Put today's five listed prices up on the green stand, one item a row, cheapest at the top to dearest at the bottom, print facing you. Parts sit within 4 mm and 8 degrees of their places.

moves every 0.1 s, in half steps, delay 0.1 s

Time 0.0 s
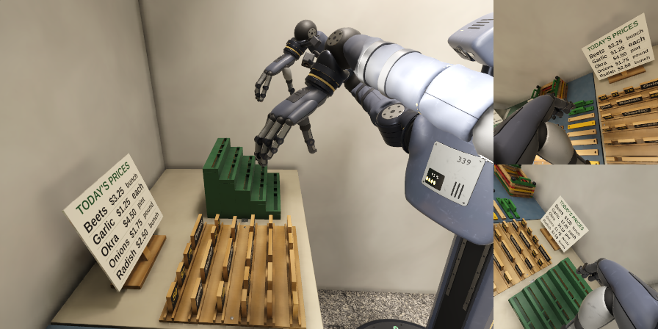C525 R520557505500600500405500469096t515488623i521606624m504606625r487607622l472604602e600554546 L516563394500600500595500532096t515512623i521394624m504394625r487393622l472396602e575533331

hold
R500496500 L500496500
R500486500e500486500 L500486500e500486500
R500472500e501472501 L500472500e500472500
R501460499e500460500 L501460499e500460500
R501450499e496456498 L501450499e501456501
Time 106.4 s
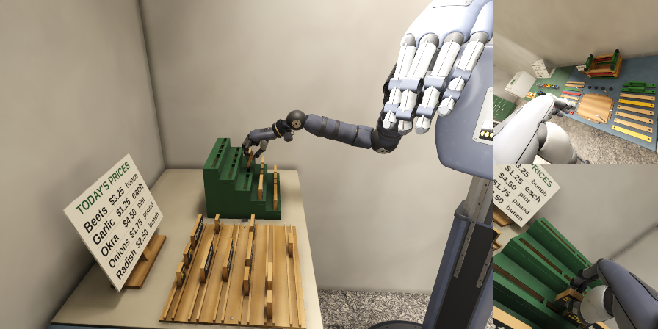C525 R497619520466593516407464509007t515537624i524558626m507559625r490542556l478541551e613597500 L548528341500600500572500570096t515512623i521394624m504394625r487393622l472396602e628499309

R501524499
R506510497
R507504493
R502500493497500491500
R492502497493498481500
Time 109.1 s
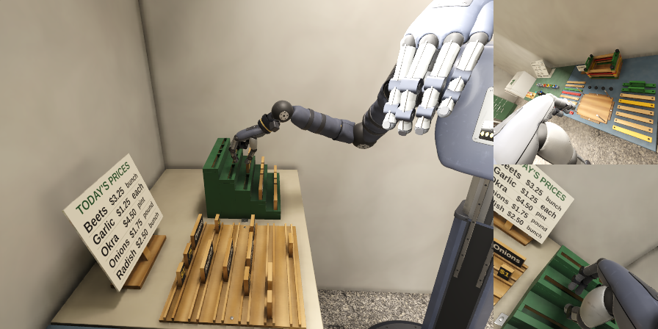C525 R488611496479598501403479511022t515528625i524565625m507565625r490541562l478540557e597595504 L548528340500600500572500570096t515512623i521394624m504394625r487393622l472396602e628499309

R468510392500498500500r500500502
R467516393500498497500r500500502l501500501
R468522395500498494500l501500501
R470530396499498493500
R470536399499498490500l500500501
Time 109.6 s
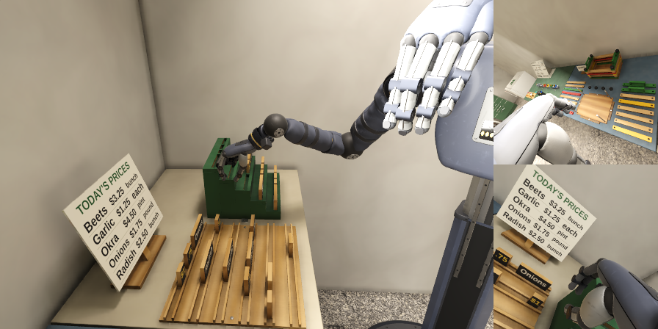C525 R479615467479598502403479509022t515528625i524565625m507565625r490541565l479540559e582601495 L548528340500600500572500570096t515512623i521394624m504394625r487393622l472396602e628499309

R468542400499498487500
R468544400499498482500
R468548403498498480500
R470550405499498482500
R471552406499500487500
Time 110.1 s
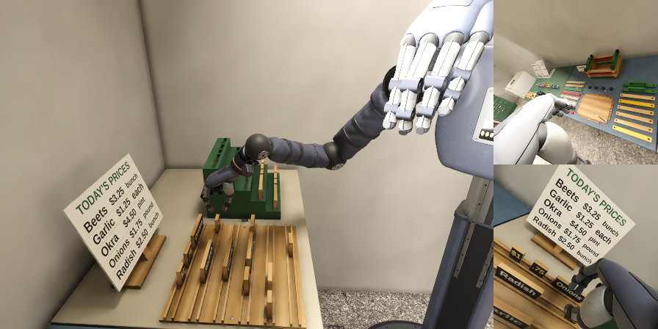C525 R471626440493600500401493508022t515528625i524565625m507565625r490541565l478539559e563604480 L548528340500600500572500570096t515512623i521394624m504394625r487393622l472396602e628499309

R474552409499500493500
R482554429
R488548453499500499500
R493530479
hold
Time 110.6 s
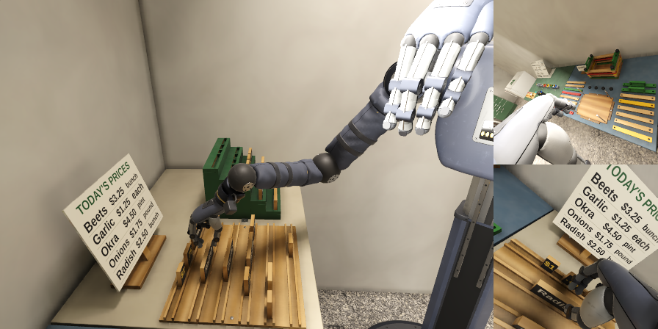C525 R464640419500600500400500508022t515528625i524565625m507565625r490541566l478540559e555606463 L548528340500600500572500570096t515512623i521394624m504394625r487393622l472396602e628499309

hold
hold
hold
hold
R500522500
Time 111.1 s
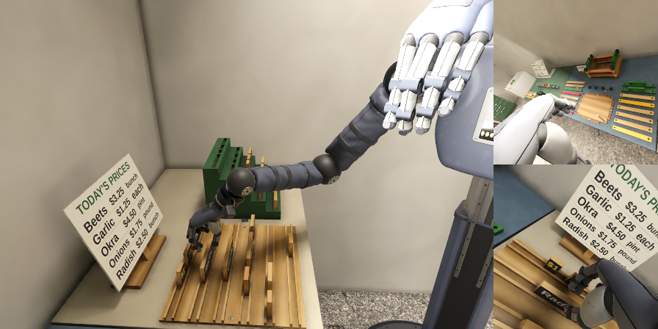C525 R464642418500600500400500508022t515528625i524565625m507565625r490541566l478540559e555606462 L548528340500600500572500570096t515512623i521394624m504394625r487393622l472396602e628499309

R500544500t500505500i500496500m500496500e506504503
R501546501t500506500m500495500e507504502
R500530503i500495500m500495500
R501516499t500505500i500495500m500495500
Rt500505500i500495500m500495500
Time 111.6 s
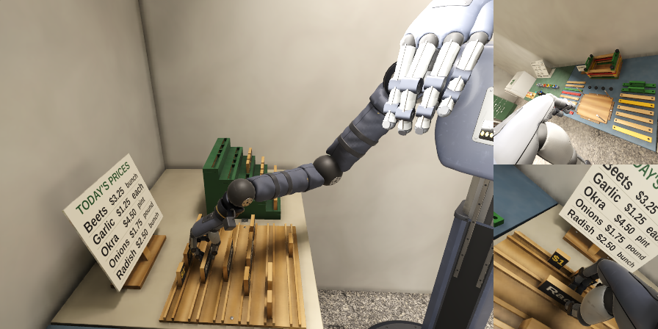C525 R464650419500600500400500508012t515534625i524561625m507561625r490541566l478540559e556607462 L548528340500600500572500570096t515512623i521394624m504394625r487393622l472396602e628499309

Rt500505500i500495500m500494500
Rt500504499i499499500m499498499
Rt501509497i499497499m499497498r500500499l501500499
Rt502515494i498495497m499495496r500500497l501500497
R501496501t502515494i499493497m500493496
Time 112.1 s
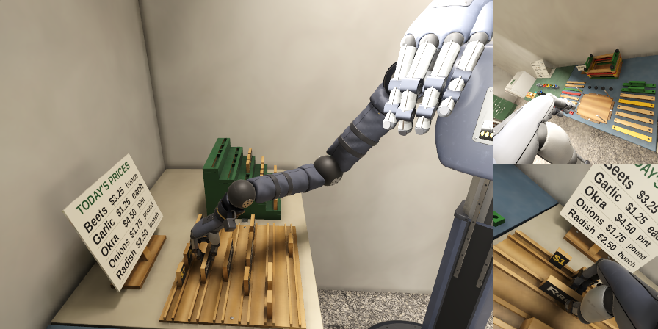C525 R464650418500600500400500508009t515535625i524559626m506559626r490541565l479539559e556607462 L548528340500600500572500570096t515512623i521394624m504394625r487393622l472396602e628499309

R501470501t502515494i499492497m500491496r500500497
R503442506t501514495r500500497l500500498
R517422520l500500498
R530416537t501515495m499492497r500500497l500500498
R544422552i498493498r500501497l501501498
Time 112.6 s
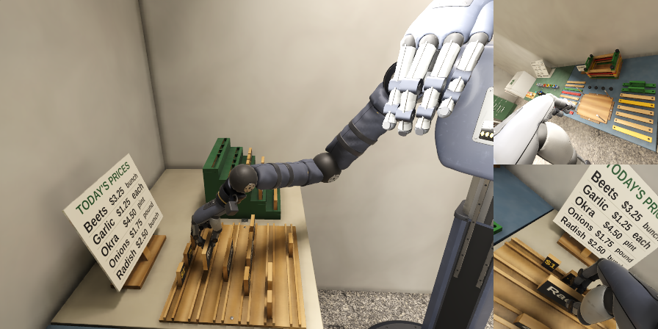C525 R466638421500600500400500508007t515536624i524558625m507558625r490540561l479540555e555606465 L548528340500600500572500570096t515512623i521394624m504394625r487393622l472396602e628499309

R554434565
R555444575r500501497l500501498
R549448580
R543456586
R540464591r499501499l500501499
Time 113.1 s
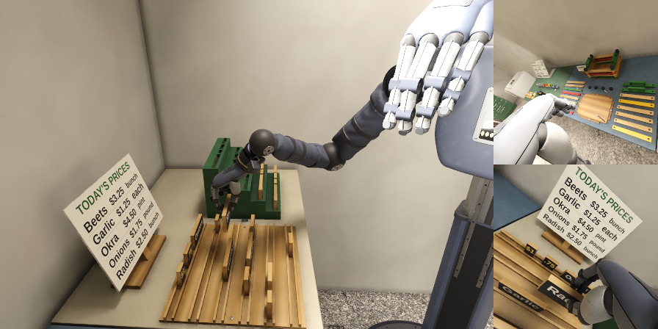C525 R480621440500600499400500508007t515536624i524558625m507558626r490541557l479541552e564604481 L548528340500600500572500570096t515512623i521394624m504394625r487393622l472396602e628499309

R537470597501500501500
R532476600501500504500
R530482601504500513500
R527484601507500521500
R527488601508502528500
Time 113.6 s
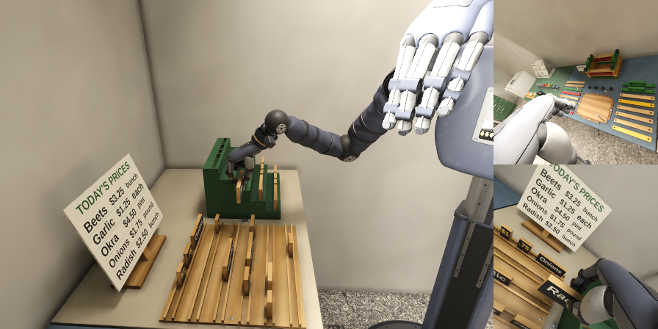C525 R489615467493600501401493508007t515536624i524558625m507558626r490542556l478542551e580602494 L548528340500600500572500570096t515512623i521394624m504394625r487393622l472396602e628499309

R527490601509502530500e606496518
R526492602509502530500
R523494600508500526500
R519508581505500517500
R513520554503502509500
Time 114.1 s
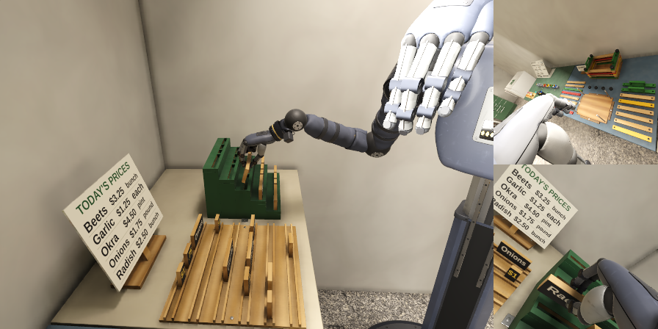C525 R495612494468594509406468507007t515536624i524558625m507558626r490542556l478542551e607600498 L548528340500600500572500570096t515512623i521394624m504394625r487393622l472396602e628499309

R506516527501502504500
hold
R500500500
hold
R500504500
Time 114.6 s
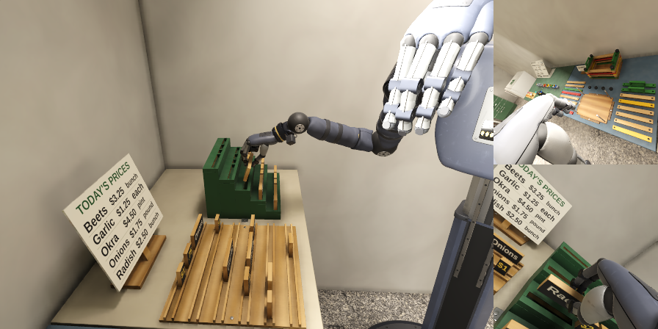C525 R496615499466593510407465507007t515536624i524558625m507558626r490542556l478542551e612599498 L548528340500600500572500570096t515512623i521394624m504394625r487393622l472396602e628499309

R500524497500500503500
R500542497501500504500
R500538497
R501522499
R504510496
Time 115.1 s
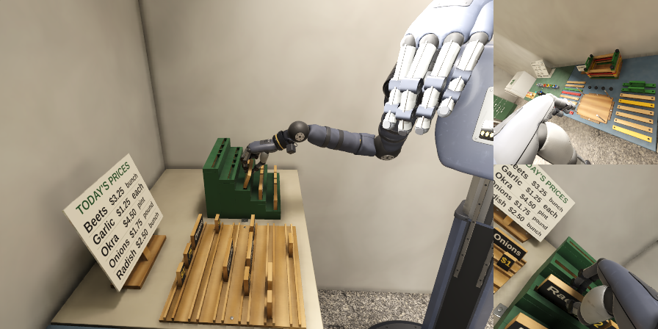C525 R496622499464593510407463507007t515536624i524558625m507558626r490542556l478542551e614601495 L548528340500600500572500570096t515512623i521394624m504394625r487393622l472396602e628499309

R507504493499500499500
R500502492497500491500
R493502496496498482500
R487506501493498479500
R484512504492498477500
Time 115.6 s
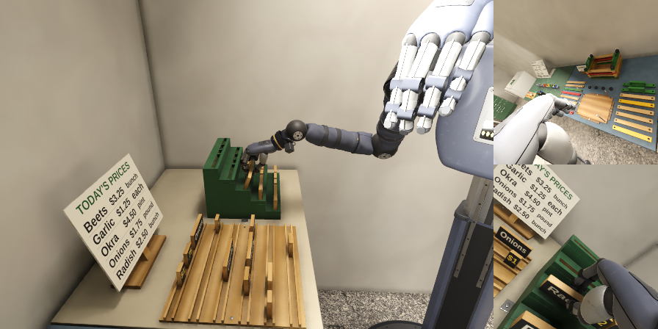C525 R496623498471596508405471507007t514536624i524558625m506558625r490542556l478542551e612601496 L548528340500600500572500570096t515512623i521394624m504394625r487393622l472396602e628498309

R484516507491498476500
R486514505491498479500
R491510503493500487500t502514496i499492497r500501499l500500499
hold
hold
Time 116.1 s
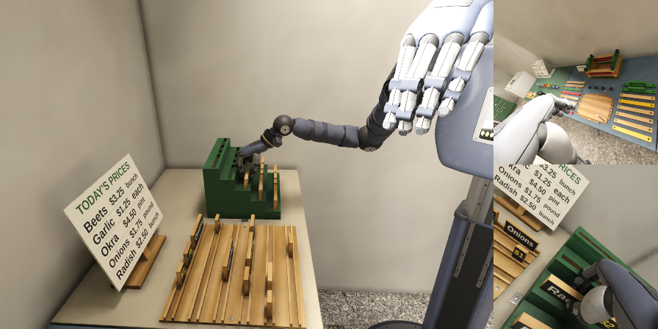C525 R493626499487599501401487508007t514536624i524558625m506558626r490543556l478542551e602596503 L548528340500600500572500570096t515512623i521394624m504394625r487393622l472396602e628499309

hold
Rt501511497i499494498m499494497
R500500500t500504499i499498499m500498499
R503500500t500499500i500501500m500501500
R503494500t500498500i500502500m500502500
R501470499t500496500i500503500m500503500
R502446493t500496500i500504500m500504500
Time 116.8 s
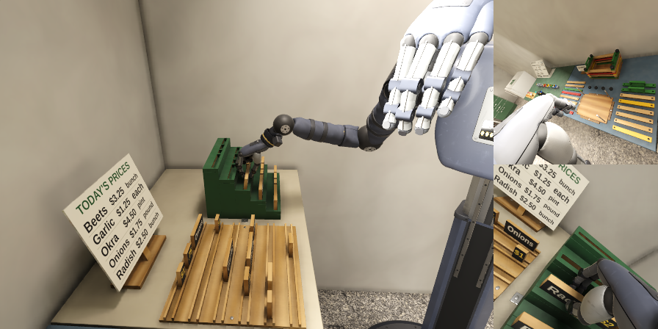C525 R493625499487599501401487508011t514534625i524560626m506560626r490543556l478542551e602596503 L548528340500600500572500570096t515512623i521394624m504394625r487393622l472396602e628499309

R506440466t500496500m500504500r500498504l501498504
R511448437501500499500t501497500r500499503l500499503
R513474413t501497500i500502500m500502500r500498507l501498506
R515498400r500499504l500499502
R515510397500500497500l501498503
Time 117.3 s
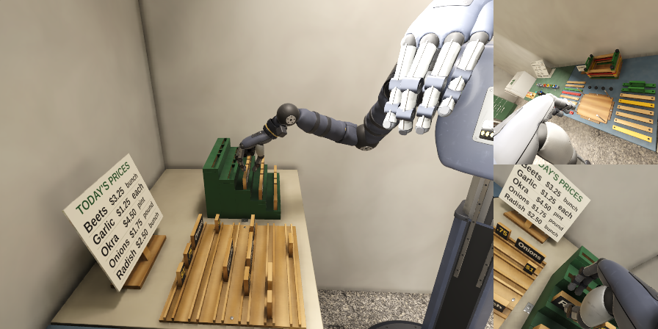C525 R496614484487599501401487508021t515529625i524565626m506565626r490541561l478540555e599595504 L548528340500600500572500570096t515512623i521394624m504394625r487393622l472396602e628498309

R515512397499500496500r500500502l501499503
R515514397497500494500r500500502e465518478
R515516397499498493500r500500502
R515520397499498493500r500500502
R516524399499500493500r500500502l500501501
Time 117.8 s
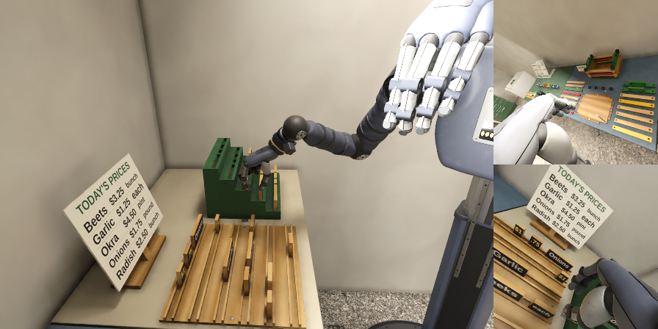C525 R500618456492600501401492508022t515528625i524565626m506565626r490540564l479538559e591601497 L548528340500600500572500570096t515512623i521394624m504394625r487393622l472396602e628499309

R515528400499500493500
R515530400500500494500
R514532401500500494500
R515536403497500494500
R515538403497498494500
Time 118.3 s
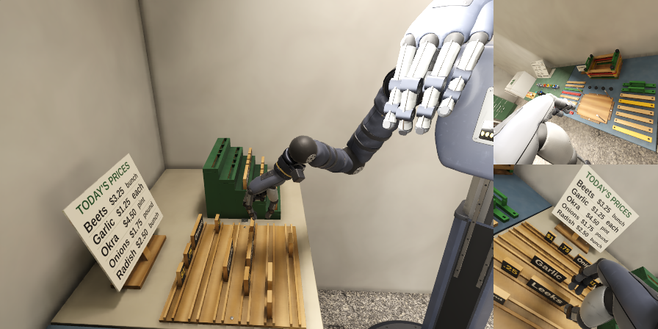C525 R503626429498600501400497508022t515528625i524565626m506565626r490540566l479539560e581609484 L548528340500600500572500570096t515512623i521394624m504394625r487393622l472396602e628499310

R516538404
R515540406
R515542408e493518438
R511542431
R508542456
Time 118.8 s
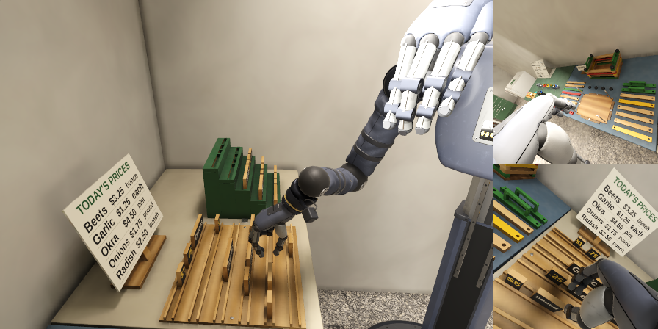C525 R507637404500600500400500507022t515528625i524565626m506565626r490540566l479539560e577615466 L548528340500600500572500570096t515512623i521394624m504394625r487393622l472396602e628499310

R505526479
hold
R500500500
hold
R500504500
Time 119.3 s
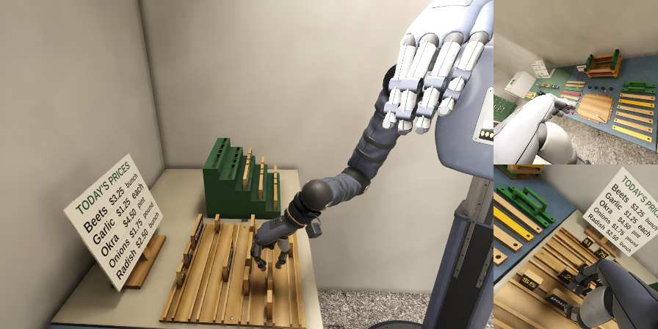C525 R508642400499600500400499507022t515528625i524565626m506565626r490540566l479539560e578616462 L548528340500600500572500570096t515512623i521394624m504394625r487393622l472396602e628499309

R500524503
R498544504t500505500i499495500m500494500
R499542501t500506500i499494500
R500528500i500494500m500494500
R500514500t500505500i500494500m500493500
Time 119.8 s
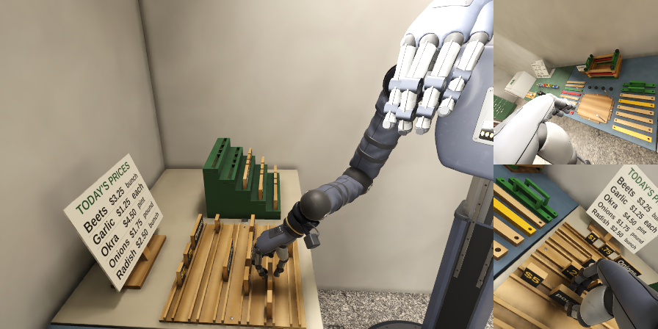C525 R508649400500600500400500507013t515533625i523561626m506560626r490540566l479539560e580617462 L548528340500600500572500570096t515512623i521394624m504394625r487393622l472396602e628499309

Rt500505500i500494500m500494500
Rt500501500i500497500m500498499
Rt501507497i499497498m500497497r500500499l500500499
Rt501513495i499496497m499495496r500500497l500500497
R500502500t502517494i499494497m499493497l501500497
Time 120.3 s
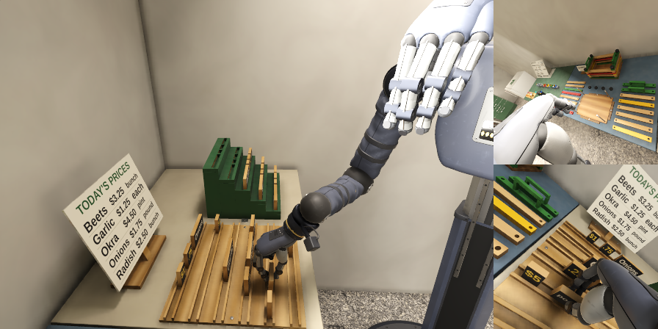C525 R508650400500600500400500507009t515534625i524557626m507557625r490540566l478539559e580617463 L548528340500600500572500570096t515512623i521394624m504394625r487393622l472396602e628499309

R500496500t501515495r500500497
R500468500r500500497l501501498
R500438503i498493498m500493497l501501498
R497418523r500500497l500500498e473490509
R493412545501500499500r500500497l500500498e471486525
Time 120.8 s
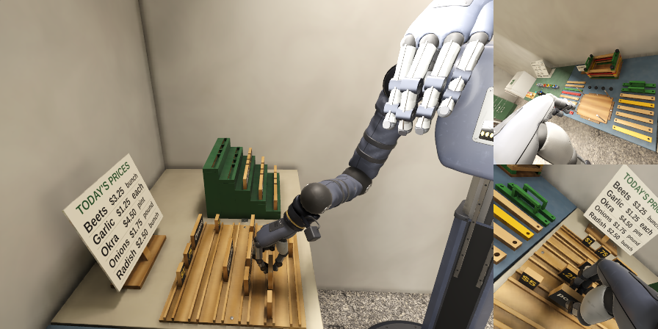C525 R508642401499600499400500507008t515535624i524558625m506557626r490540561l479540555e579617462 L548528340500600500572500570096t515512623i521394624m504394625r487393622l472396602e628499309

R488424572e481482543
R485444592r500501497l500501498e496478562
R485454603
R485456603
R485456603r500501499l500501498
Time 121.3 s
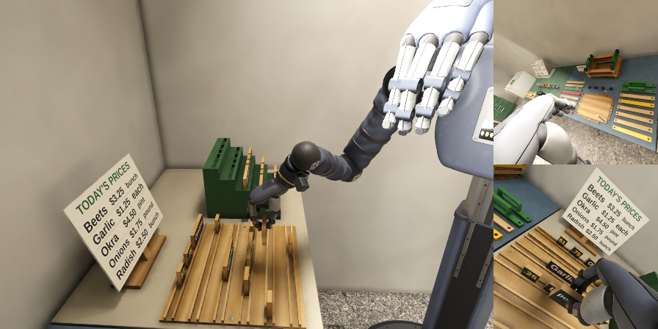C525 R504625423500600500400500507008t515535624i523558625m507557626r490541557l478541552e576611475 L548528340500600500572500570096t515512623i521394624m504394625r487393622l472396602e628499309

R484458601
R485458603
R485458603r499501499
R484460604
R482464606
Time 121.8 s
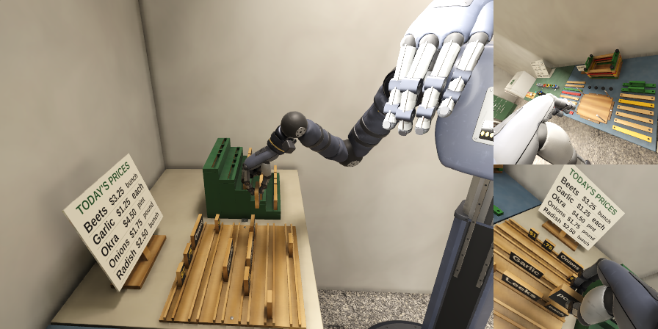C525 R500613451500600500400500507008t515535624i523558625m507557626r490542556l478542551e581604490 L548528340500600500572500570096t515512623i521394624m504394625r487393622l472396602e628499309

R483468607
R483470607
R485474609501502501500
R485478609501502504500
R485482609503502509500
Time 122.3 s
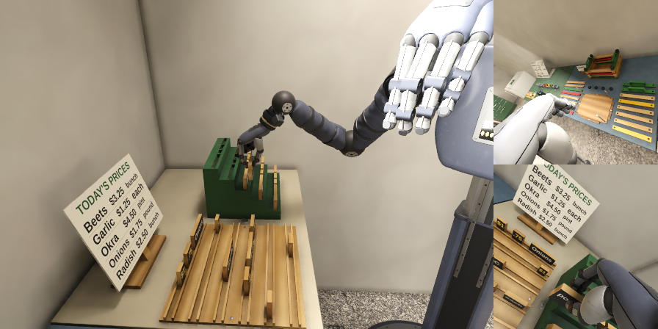C525 R496605480500600500400500507007t515535624i523558625m507557626r489543556l478542551e585599498 L548528340500600500572500570096t515512623i521394624m504394625r487393622l472396602e628499309

R486486610505500514500
R486490610508500517500
R486492610507502519500
R486494610508502520500
R488498609509502521500
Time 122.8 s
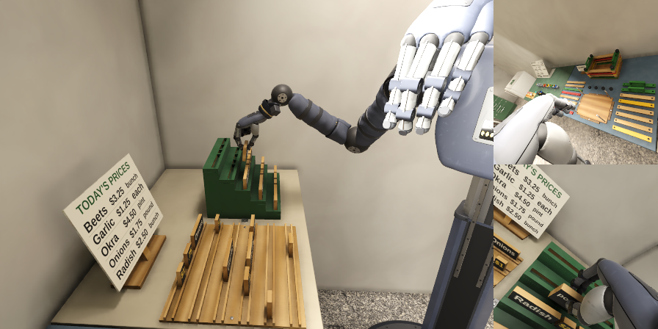C525 R492602510486599504401485508007t515535624i523558625m507557626r489543556l478542551e591597502 L548528340500600500572500570096t515512623i521394624m504394625r487393622l472396602e628499309

R488500609509502521500
R486498610508502520500
R486498610505502517500
R486502607504502513500
R488512586503500509500
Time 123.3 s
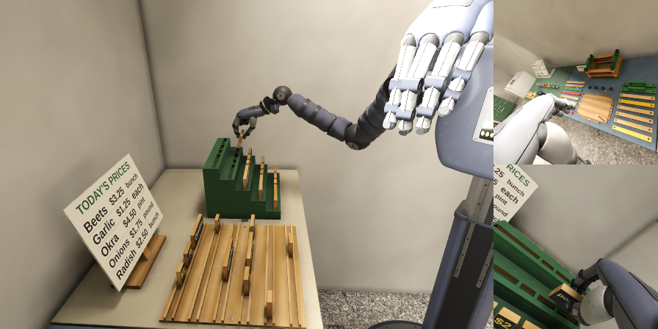C525 R488602540469595511405468508007t515535624i523558625m507557626r489543556l478542551e592595504 L548528340500600500572500570096t515512623i521394624m504394625r487393622l472396602e628499309

R492522558503500506500
R497518528
hold
hold
hold
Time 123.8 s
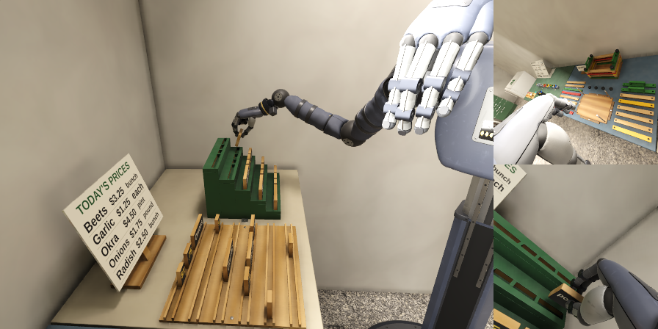C525 R486605551466593512407465507007t515535624i523558625m507557626r489543556l478542551e589592506 L548528340500600500572500570096t515512623i521394624m504394625r487393622l472396602e628499309

R500500500
hold
R499512499
R500532497504498502500
R500540497
R500530500
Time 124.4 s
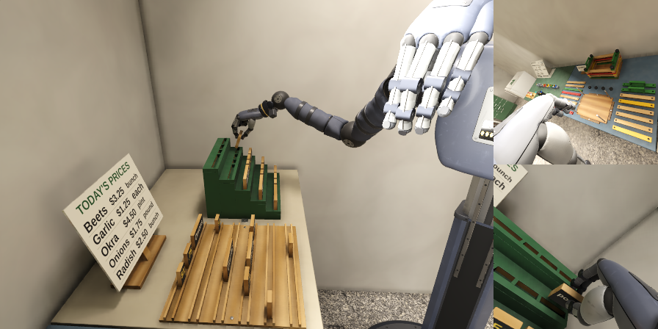C525 R486608551466593513407465506007t515535624i523558625m507557626r489543556l478542551e589594505 L548528340500600500572500570096t515512623i521394624m504394625r487393622l472396602e628499309

R501514499
R507506493
R506502492499500496500
R497502494497498486500
R489504500493498479500
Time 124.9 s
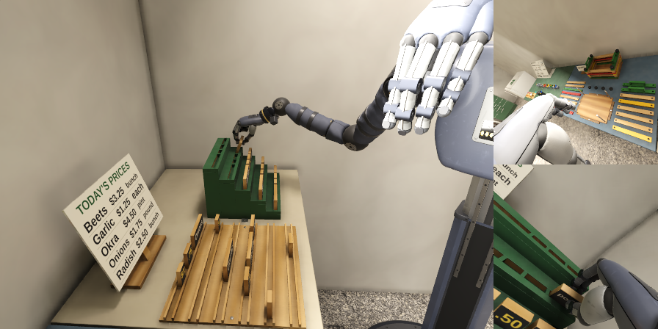C525 R487613550466593513406465506008t515535624i523558626m507557626r489543556l478542551e590595503 L548528340500600500572500570096t515512623i521394624m504394625r487393622l472396602e628499309

R486508505489498477500
R486512508488498479500
R486514508488498479500
R489512505492498483500
hold
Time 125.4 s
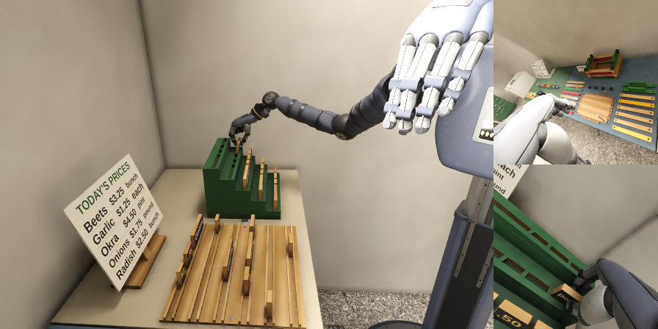C525 R484615551485599504401484506007t515535624i523558625m507557626r489543556l478542551e581586509 L548528341500600500572500570096t515512623i521394624m504394625r487393622l472396602e628499309

R499500501499500499500
R501500501
hold
Rt501507498i500496499m499496498
R500500500t499500500i500499500m500499500
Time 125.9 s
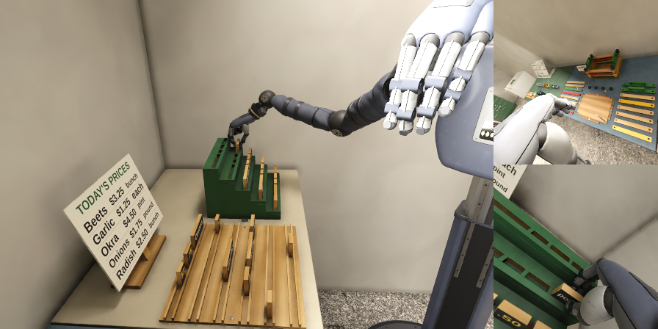C525 R483616551488599502401488506007t515535624i523558626m507557626r489543556l478542551e578584510 L548528340500600500572500570096t515512623i521394624m504394625r487393622l472396602e628499309

R503500500t500498500i500502500m500502500
R503498500t500497500i499503500m500503500
R501482499t500497500i500504500m500504500
R501456499t500497500i500504500m500504500
R498438480m500504500r500499501l500499501
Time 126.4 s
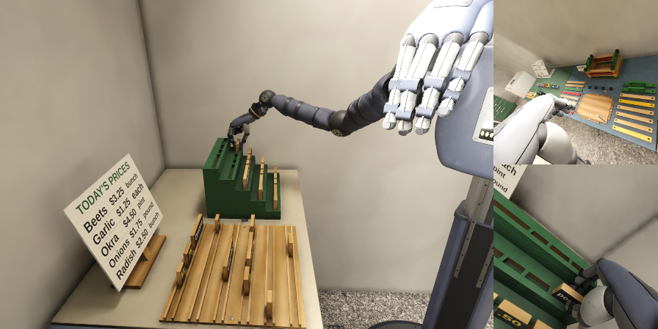C525 R484614551488599502401488506014t515532624i523561626m506561626r489543556l478542551e579584510 L548528340500600500572500570096t515512623i521394624m504394625r487393622l472396602e628499309

R493438446r500500503l500499503
R488456418t500498500i500502499m500503499r500499504
R487482402r500499507l501498506
R484498394499500499500i500502500l501499503
R483504392r500500504
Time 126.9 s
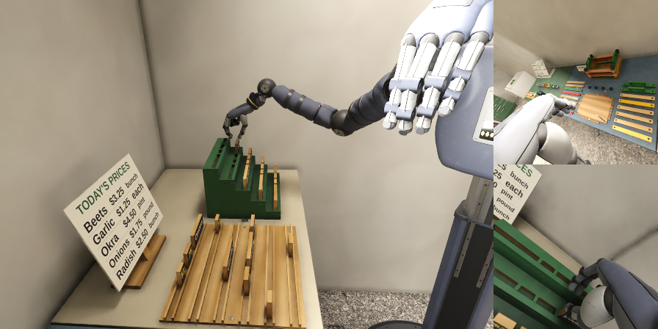C525 R481602536488599502401488506021t514529624i523565625m506565625r490541560l478540554e581585510 L548528340500600500572500570096t515512623i521394624m504394625r487393622l472396602e628499309

R483504392500500497500r500500502l500500502
R484504394t501499500r500500502e489508491
R484504394497500497500
R485504392499500496500l501500502
R483504392499500496500r500499501
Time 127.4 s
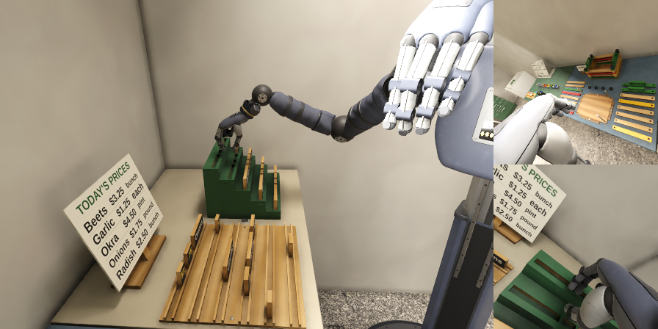C525 R477603507490600502401490506023t515528624i524566626m506566625r490541565l478539558e578589507 L548528340500600500572500570096t515512623i521394624m504394625r487393622l472396602e628499309

R481506393499500496500
R480510395497500494500
R480514395
R477520398499500496500
R475526399499500496500
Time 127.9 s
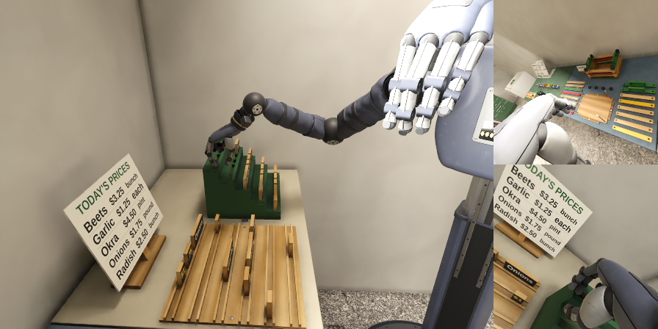C525 R471606478495600501400495507023t515528624i524566626m506566625r490540566l479539559e568589502 L548528340500600500572500570096t515512623i521394624m504394625r487393622l472396602e628499310

R472532402499502496500e447490473
R470540405499502496500
R467546410
R465554414497500497500
R462560417
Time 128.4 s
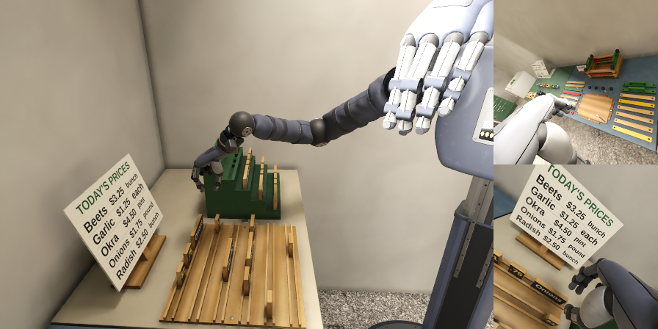C525 R463615452499600501400499508023t515528624i524566626m506566625r490540566l479539559e553587493 L548528340500600500572500570096t515512623i521394624m504394625r487393622l472396602e628499310

R462564420
R462566423
R462570426500498500500
R467568437
R478562454
